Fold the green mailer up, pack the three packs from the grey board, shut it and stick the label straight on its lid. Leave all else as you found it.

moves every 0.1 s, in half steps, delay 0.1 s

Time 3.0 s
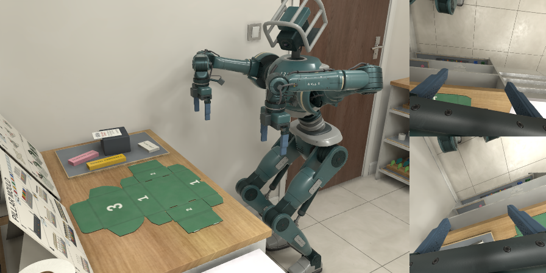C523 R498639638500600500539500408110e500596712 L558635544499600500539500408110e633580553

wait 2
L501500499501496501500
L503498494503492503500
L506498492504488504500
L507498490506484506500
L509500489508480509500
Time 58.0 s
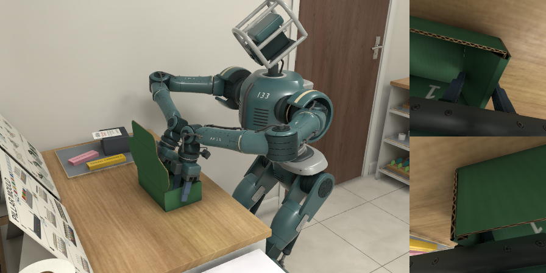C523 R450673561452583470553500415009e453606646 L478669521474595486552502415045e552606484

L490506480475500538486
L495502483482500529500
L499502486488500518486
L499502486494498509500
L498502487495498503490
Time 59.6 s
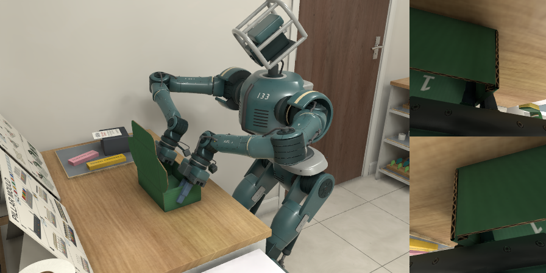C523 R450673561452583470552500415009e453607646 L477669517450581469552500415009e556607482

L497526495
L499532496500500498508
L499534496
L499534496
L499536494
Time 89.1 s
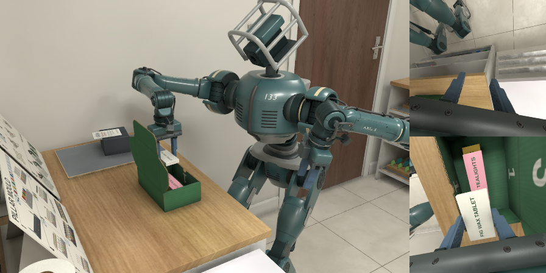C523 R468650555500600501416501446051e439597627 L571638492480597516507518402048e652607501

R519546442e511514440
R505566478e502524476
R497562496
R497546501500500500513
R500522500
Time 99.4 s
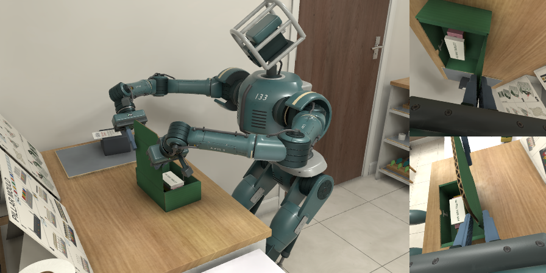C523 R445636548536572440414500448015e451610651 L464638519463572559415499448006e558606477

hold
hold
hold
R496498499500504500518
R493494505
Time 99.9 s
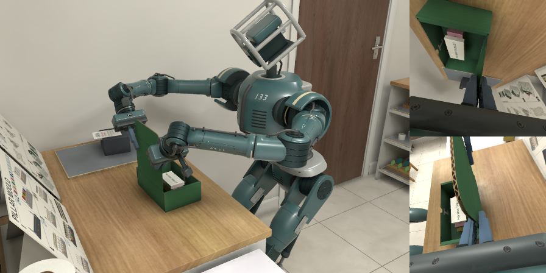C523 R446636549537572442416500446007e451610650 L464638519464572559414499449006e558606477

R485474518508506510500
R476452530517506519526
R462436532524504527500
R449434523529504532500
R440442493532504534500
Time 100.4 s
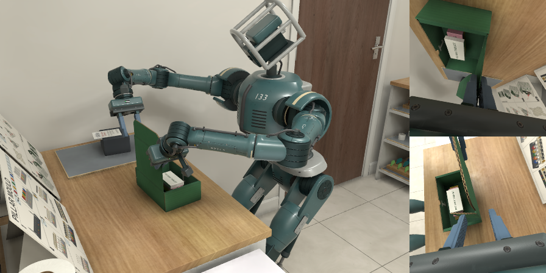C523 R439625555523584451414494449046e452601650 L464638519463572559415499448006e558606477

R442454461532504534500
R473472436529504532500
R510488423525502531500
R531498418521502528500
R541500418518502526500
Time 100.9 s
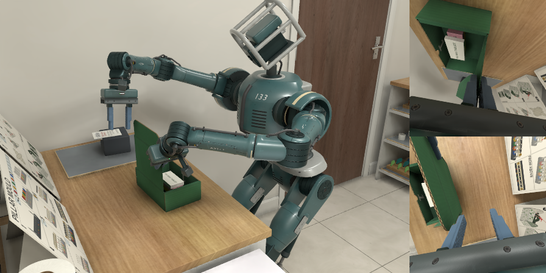C523 R432617541494597475416481449046e459586625 L464638519463572559415499448006e558606477

R540500428514502523500
R537500444513502519500
R544488484
R554478518
R547486531
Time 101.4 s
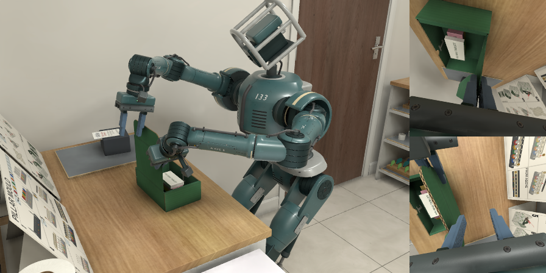C523 R444615528478597486419474448046e470581607 L464638519463572559415499448006e558606477

R538504525500498500500e487484536
R531518518
R526528515
R520540512
R511544506
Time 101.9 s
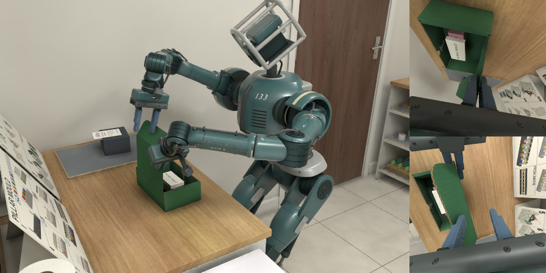C523 R453616535478596485419473447045e466577616 L464638519464572559414499449006e558606477

R506544503
R500540500
R496534497
R494528497
R496520497
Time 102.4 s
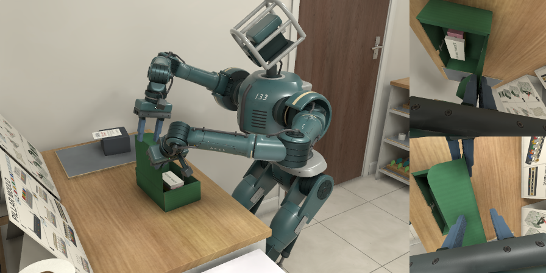C523 R455625536479597486419474447046e464580618 L464638519464572559414499448006e558606477

hold
hold
L500502500500500498500
L500500500500500498518
L500500498
L503494494
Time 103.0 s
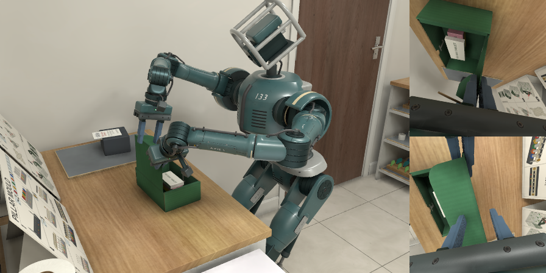C523 R455626535478597486419474447046e463581618 L464638519464572559414499448006e558606477

L512474478496498497500
L526454460491496494506
L543450445489496494500
R498506500 L558464441487496492500
R505514505 L570500460486496489500e562484485
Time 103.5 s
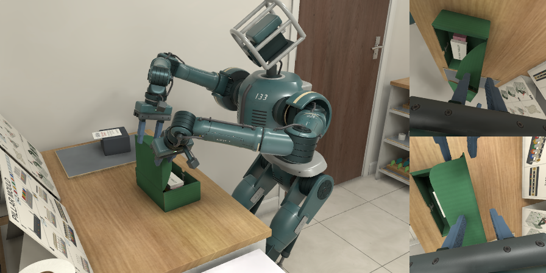C523 R455626535478597486419474447046e463581618 L470630511465576555416500446030e563602476

R512522510500498500500 L574534485485496491500e568496484
R508520510 L568558517485498491500e555506488
L556570541486500489500
L537576554488500490500
L518580556488500490500
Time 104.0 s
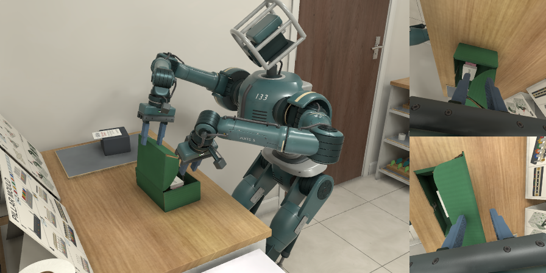C523 R457628537479597485420474446046e462582620 L488639510471586542417499444030e577601473

L498572546489502492500
R498510502 L483562536493502495500e460504507
R514520513 L484554523496500497500
R530534524 L490544512
R536546527 L497524504
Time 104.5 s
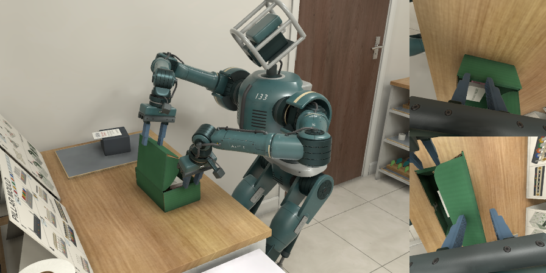C523 R459629538479597485420474446046e462581621 L488658522477591535417500444030e570604474

R534554523
R527560519
R518562513 L500520502
R511556508
R507548505
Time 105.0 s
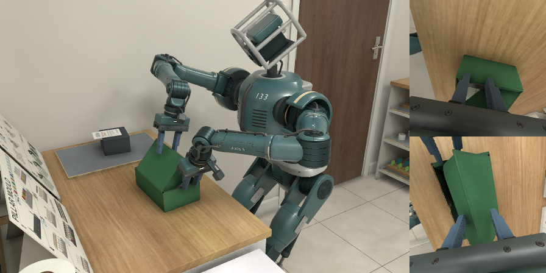C523 R469641545479597486420475446047e459584625 L487658522475590536417499444030e570605473

R504540503
R502534502
R502528502
R504526503
R504526503
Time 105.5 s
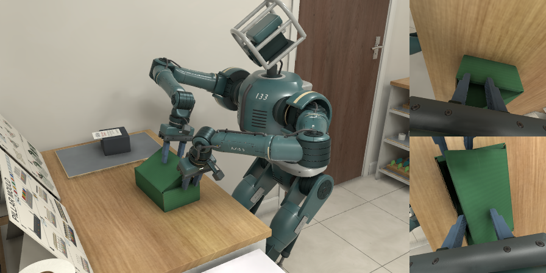C523 R472650547479597486420475446047e458588625 L487659522475590536417499444030e570605473

R506524503
R502520502
R498510500
hold
hold
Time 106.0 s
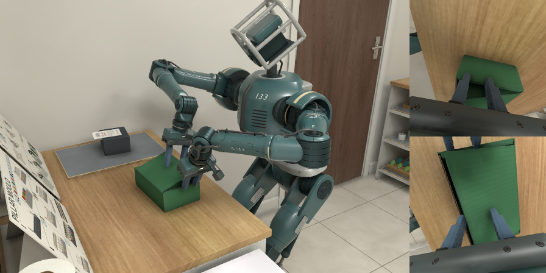C523 R474654548478596485420473446048e457589625 L487659522475590536417499444030e570605473

R496506497500500498512
R502508502e502496500
R509510506500500498523
R513512508
R513514508500500500512
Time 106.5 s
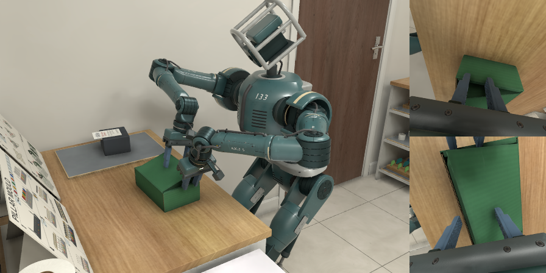C523 R475655549479597485420474446068e458589626 L487659522475590536417499444030e570605473

R511520508
R507524505
R504524503
R502520500
R500520498
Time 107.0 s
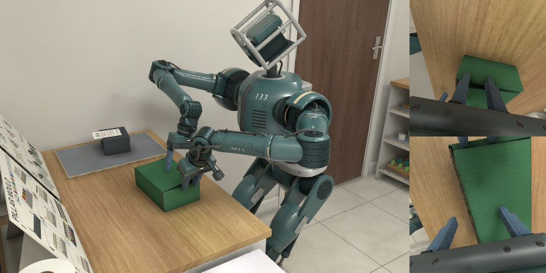C523 R477659551478596485420473446080e457590625 L487659522475590536417499444030e570605473

R500518498
R498512500
R498510500
hold
hold
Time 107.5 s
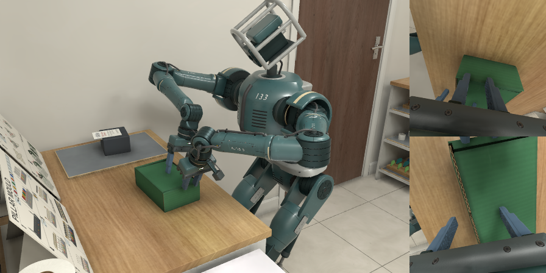C523 R478662551477596484420472447080e457591625 L487659522475590536417499444030e570605473

R498484500 L505496495
R495458503502502498481 L512474488497498495518
R472434517501510504500 L540452473497486493500
R449428533501522508500 L569444456498474487500
R423446545500532512500 L587456447501464484500e593480493
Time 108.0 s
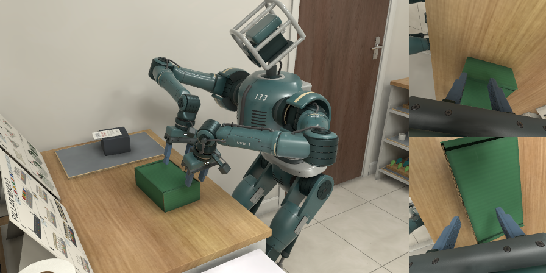C523 R473652554475596486418471451063e457588628 L494652518477592533422502438046e574603473

R403466551499538516500 L596468444502458480500
R398476555501542518500 L600470445500458480500
R396476556500544520500e503484539 L602472443500458480500
R398476555500542520500e504484535 L600472443500458480500
R396476556500542520500 L595472446500460480500
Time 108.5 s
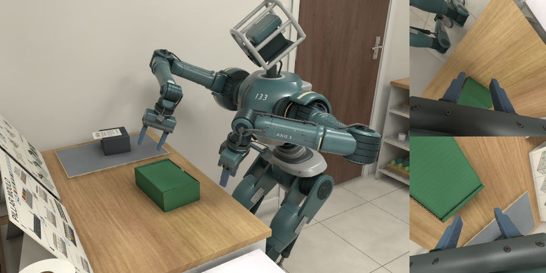C523 R447642568457590499411457484061e457582641 L520643503481595525452514413048e600602473

R398476557501542518500 L575478459501468484500
R398476557499542518500 L554486469500478488500
R400476555498540520500 L530492483499488492500
R407478552501538518500 L509498494
R423482541501532514500
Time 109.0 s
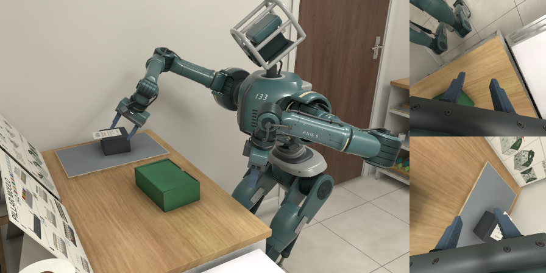C523 R419635583445582517420443518061e457581648 L535638495486597522475518405048e615606476

R446488529500522510500
R473494513501510506500
R491498504
R500500500500500502500
hold
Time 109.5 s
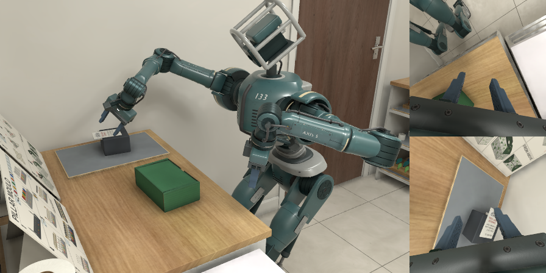C523 R409633588443578526427438529061e457582647 L535638494487597522474518405048e615606476

hold
hold
hold
R500502498
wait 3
B500501501
B501505504
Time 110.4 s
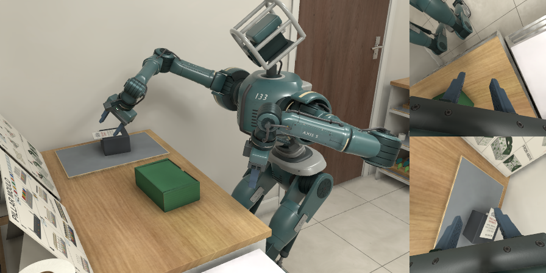C523 R409633588443578526428437529061e457582647 L535638494487597522474518405048e615606476

R500500498 L500500500 B502510508
B502516512
B503520516
B504524519
B504528522
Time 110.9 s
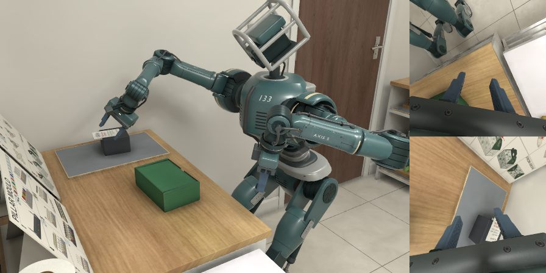C523 R412633576442578523427437527061e458582637 L542638487486597521478518404048e622606472

B505532524
B505534526
B505535527
B505536528
B505536528
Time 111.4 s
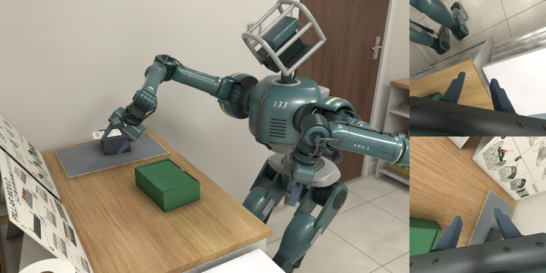C523 R423633545440578518425437519061e463582610 L560638469484597520487518403048e641606461

B505536527
B505534526
B505531525
B504528522
B504525519
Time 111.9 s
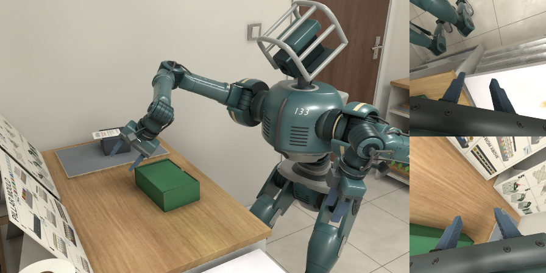C523 R438633513438578512423437512061e470582582 L582638451482597518497518402048e663606452

B503521516
B502516512
B502510508
B501505504
hold
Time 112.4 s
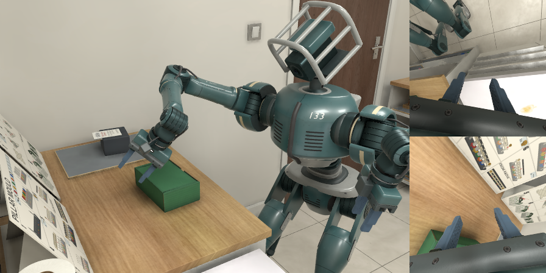C523 R447633497438578508423437507061e476582567 L595638443481597517502518402048e676606448

hold
hold
hold
hold
R488500523501508507500
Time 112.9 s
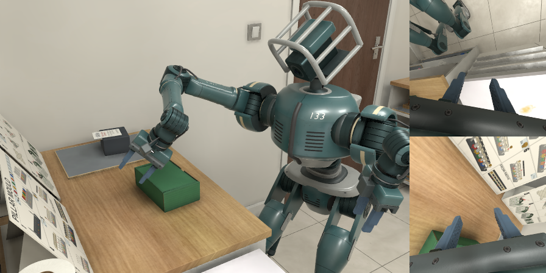C523 R447633496438578508422437507061e476582566 L595638443481597517503518402048e676606448

R474502552502516514500
R462504579503524521500
R452504599503532529500
R446506610502536532500
R445504613503536533500
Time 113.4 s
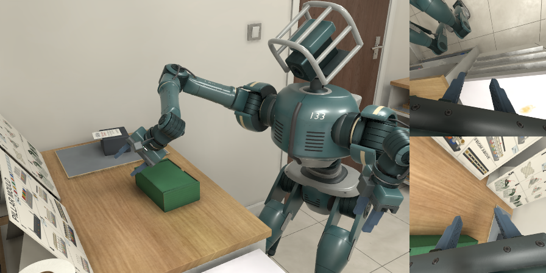C523 R438634515427565524439424521061e474583574 L595638443481597517503518402048e676606448

R447504612504536531500e493508544
R448504611504536531500
R445504613503536533500
R445506613503536533500
R446506611504536531500
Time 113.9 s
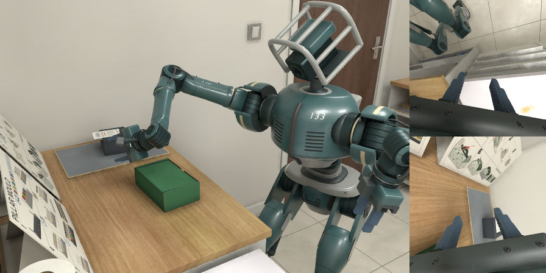C523 R422635546424540551475409534061e472587587 L595638443481597517503518402048e676606448

R446504611504536531500
R446504611503536533500
R447504612503536533500e496522521
R447506612503536533500e495530515
R446504610504534531500e493540514
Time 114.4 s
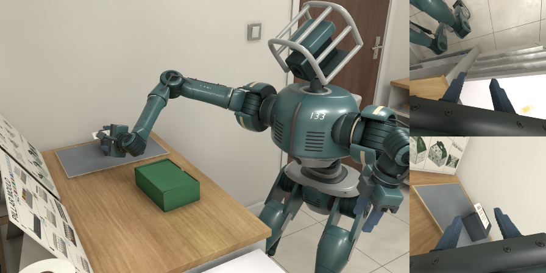C523 R407637577437517576515407533061e470594596 L595638443481597517503518402048e676606448

R446506611502534530500
R449504604502532530500
R461502581503526524500
R471502557501518516500e493534487
R483502529500510509500e498524495
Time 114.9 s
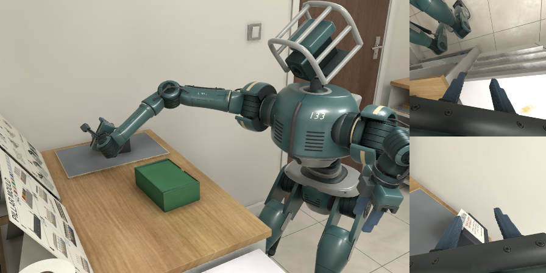C523 R394638604461501592548415521061e468604596 L595638443481597517503518402048e676606448

Re499510497
hold
hold
R498516499
R497536501
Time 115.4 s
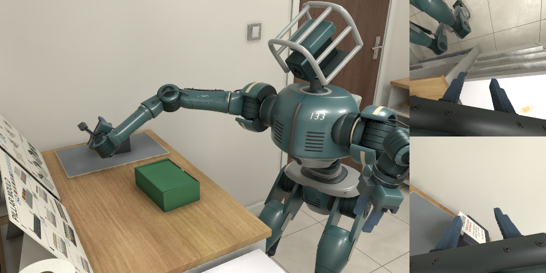C523 R392638606463500593551416520061e468607595 L595638443481597517503518402048e676606448

R495552502
R489556508
R483542529
R480520548
R482506549
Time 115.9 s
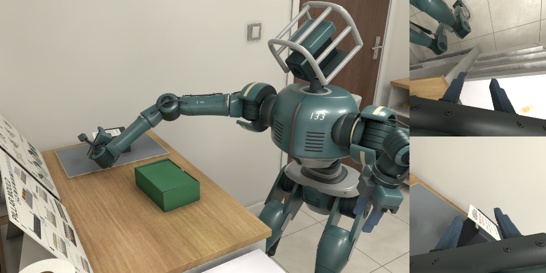C523 R389650611463500593551416520061e467614591 L595638443481597517503518402048e676606448

R485502539
R491500522
hold
hold
R501500498500500500460
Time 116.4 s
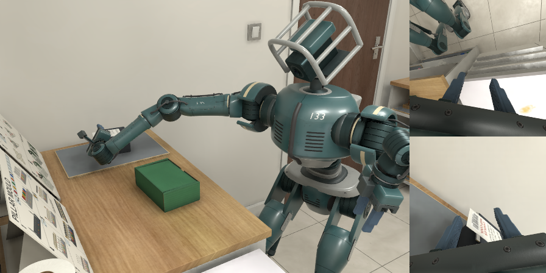C523 R387651618463500593550416520061e468616594 L595638443481597517503518402048e676606448

R500500500500500500460
R500500500500500500460
R500500500500500500460
R500500500500500500460
hold
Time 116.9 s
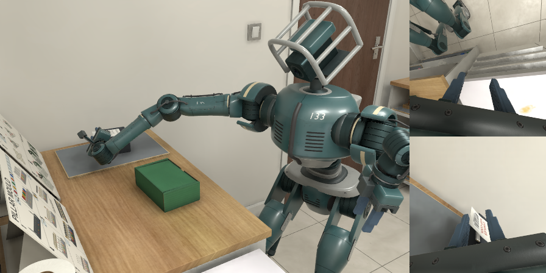C523 R387651618463500593550416520026e468616594 L595638443481597517503518402048e676606448

hold
hold
hold
hold
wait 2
R504482500
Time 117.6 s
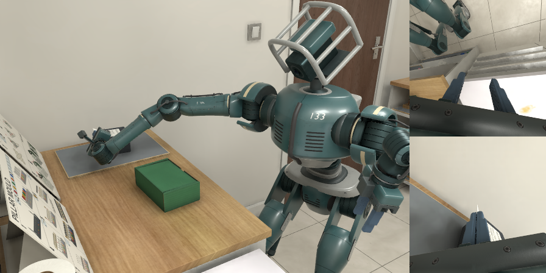C523 R387651618463500593550416520000e468616594 L595638443481597517503518402048e676606448

R510462503
R515444505
R516436504
R515434488500496500500
R516438463500488500500
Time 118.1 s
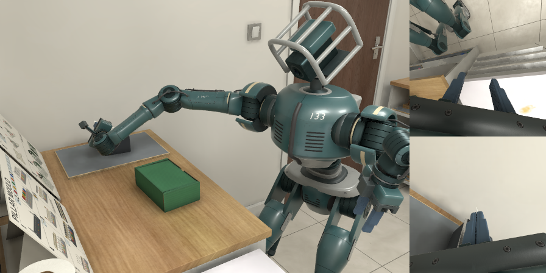C523 R389640618463500593550416520000e469608602 L595638443481597517503518402048e676606448

R527458429500474500500
R538482398500464500500
R545494386500460500500
R546496384502458501500
R546498382502458501500
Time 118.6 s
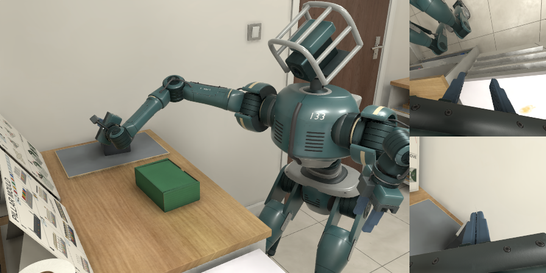C523 R398630598440501580543416533000e472601610 L595638443481597517503518402048e676606448

R546498380500458500500
R544498379500458500500
R545498381500458500500
R545498381500458500500e494480463
R545498381498456499500e495474453
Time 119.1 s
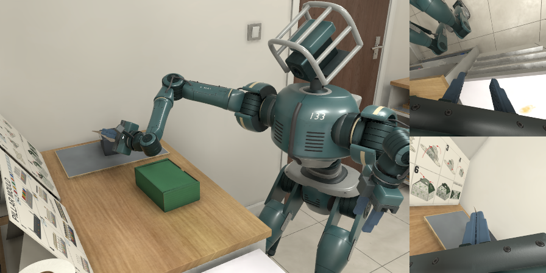C523 R411629565414500550528416547000e471599606 L595638443481597517503518402048e676606448

R545498381500458500500e496472451
R543498389500460500500e499474450
R536498408500466500500e501476458
R525498437500476500500e502482470
R513500466501488498500
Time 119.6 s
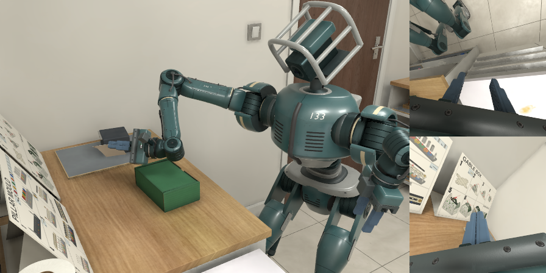C523 R423628536401500515509416554000e470592593 L595638443481597517503518402048e676606448

R503500490
hold
hold
hold
hold
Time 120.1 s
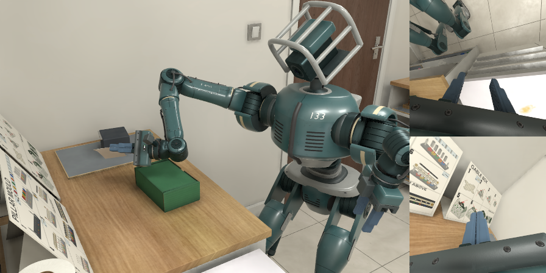C523 R425628531400500510505416554000e470591591 L595638443481597517503518402048e676606448

R498500504
hold
hold
hold
B499499499
